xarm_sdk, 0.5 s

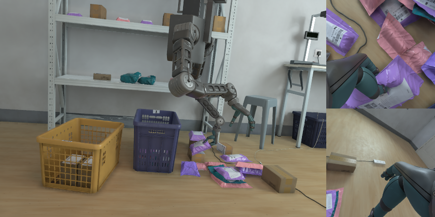R 389 -112 408, 0 0 -100, 100 0 0, 96, tips 15 -12 123, 21 106 124, 4 106 125, -13 107 122. L 118 295 125, -76 -29 -58, -55 -20 81, 1, tips 16 -32 124, 21 -50 125, 5 -47 126, -13 -50 123. Base. Camera 479 -1572 737, -36 91 -19, 92 38 9
right.set_servo_cartesian([388.6, -111.5, 408.0, -180.0, 0.0, 90.0])
right.set_gripper_position(850)
right.move_thumb(15.0, -12.1, 123.1)
right.move_index(21.1, 105.7, 124.2)
right.move_middle(4.0, 106.3, 125.3)
right.move_ring(-12.5, 106.7, 121.6)
left.set_servo_cartesian([118.3, 295.3, 125.5, 125.5, -0.4, -69.7])
left.set_gripper_position(11)
left.move_thumb(15.9, -32.2, 123.9)
left.move_index(21.0, -49.8, 125.5)
left.move_middle(4.7, -47.0, 125.6)
left.move_ring(-12.6, -49.6, 122.5)
base.move(0.0, 0.0, 0.0)

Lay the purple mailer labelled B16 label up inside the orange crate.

right.set_servo_cartesian([388.4, -111.4, 408.0, -180.0, 0.0, 90.0])
right.move_thumb(14.9, -12.0, 123.1)
right.move_index(21.1, 105.6, 124.3)
left.set_servo_cartesian([117.5, 288.1, 198.9, 126.1, -1.8, -76.7])
left.set_gripper_position(0)
left.move_thumb(19.9, -71.8, 104.3)
left.move_index(18.0, -25.2, 112.4)
left.move_middle(5.0, -35.4, 118.4)
left.move_ring(-12.1, -47.9, 121.5)
base.move(-0.2, -0.1, 0.0)
